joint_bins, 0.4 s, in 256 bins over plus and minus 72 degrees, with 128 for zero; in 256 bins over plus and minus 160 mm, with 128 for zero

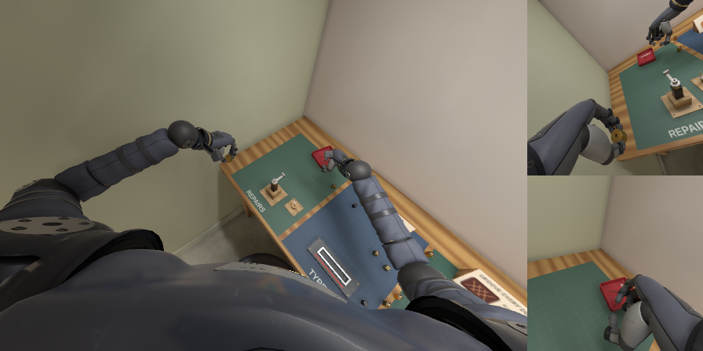R joints 17 24 -29 92 16 -51 50, 590 -155 98, 14 35 -93, 98 -20 7, 11, tips 18 28 106, 17 66 108, 6 43 74, -10 41 65, -22 40 59. L joints 25 58 -41 119 47 -59 21, 477 226 194, 0 0 -100, -88 47 0, 16, tips 15 -29 124, 24 -59 125, 6 -61 126, -10 -43 56, -22 -41 51. Torso joints 859. Base. Head 12 60. Camera 116 14 734, 49 10 -86, 21 -98 0

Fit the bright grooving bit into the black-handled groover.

92 121 141 154 111 141 150 29 128 128 128 128 128 128 128 128 128 128 128 129 128 128 128 128 128 128 128 128 128 128 4 128 128 128 128 128 128 128 128 128 128 128 128 128 128 128 128 128 128 128 128 128
